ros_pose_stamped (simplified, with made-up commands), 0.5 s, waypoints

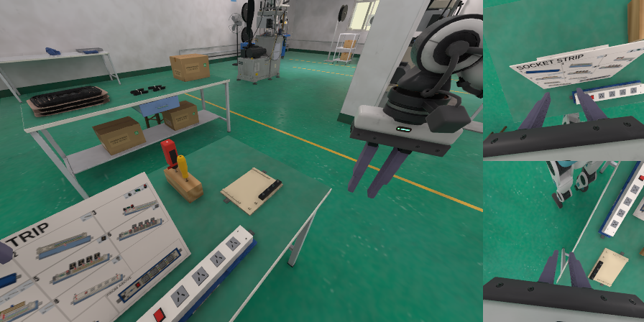R 352 -339 1110, 0 0 -100, 66 76 0, 27. L 349 341 1110, 0 0 -100, 51 -86 0, 67. Base. Camera 154 -21 1391, 77 -19 -61, -24 -97 0
right_pose: {position: {x: 0.3519, y: -0.3391, z: 1.1102}, orientation: {x: -0.350, y: -0.937, z: -0.001, w: 0.001}}
right_gripper: {position: 0.0267}
left_pose: {position: {x: 0.3491, y: 0.3412, z: 1.1104}, orientation: {x: -0.965, y: -0.263, z: -0.001, w: 0.000}}
left_gripper: {position: 0.0675}
base: {forward: 0.0000, left: 0.0000, turn_left: 0.000}

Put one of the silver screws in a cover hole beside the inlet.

right_pose: {position: {x: 0.3516, y: -0.3391, z: 1.1103}, orientation: {x: -0.350, y: -0.937, z: -0.001, w: 0.000}}
left_pose: {position: {x: 0.3480, y: 0.3413, z: 1.1104}, orientation: {x: -0.965, y: -0.262, z: -0.001, w: 0.000}}
base: {forward: 0.0000, left: 0.0000, turn_left: 0.277}
